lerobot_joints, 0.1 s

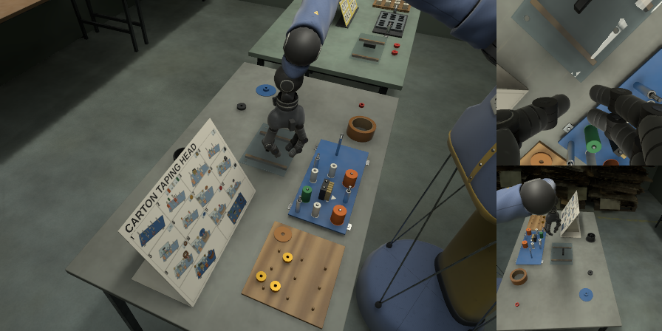R joints 112 23 -113 108 -72 17 -29, 707 -45 137, -3 -1 -100, -93 -37 3, 21, tips 0 -22 176, 15 21 178, -15 21 178. Torso joints 646. Base. Camera 760 756 903, 5 -69 -73, -100 -8 0
{"j1.pos": 112.5, "j2.pos": 23.3, "j3.pos": -113.0, "j4.pos": 108.0, "j5.pos": -71.5, "j6.pos": 16.9, "j7.pos": -28.8, "grip.pos": 14, "thumb_x.pos": 0.0, "thumb_y.pos": -22.4, "thumb_z.pos": 176.3, "index_x.pos": 15.2, "index_y.pos": 21.1, "index_z.pos": 178.1, "middle_x.pos": -15.2, "middle_y.pos": 20.8, "middle_z.pos": 177.8, "t1.pos": 646.4, "forward.pos": 0.0, "left.pos": 0.0, "turn_left.pos": 0.0}

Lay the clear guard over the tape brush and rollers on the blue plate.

{"j1.pos": 112.7, "j2.pos": 28.2, "j3.pos": -114.8, "j4.pos": 108.0, "j5.pos": -71.3, "j6.pos": 15.7, "j7.pos": -17.0, "grip.pos": 14, "thumb_x.pos": 0.0, "thumb_y.pos": -22.6, "thumb_z.pos": 176.3, "index_x.pos": 15.2, "index_y.pos": 21.7, "index_z.pos": 178.4, "middle_x.pos": -15.2, "middle_y.pos": 20.6, "middle_z.pos": 177.9, "t1.pos": 647.8, "forward.pos": 0.0, "left.pos": 0.0, "turn_left.pos": 0.0}
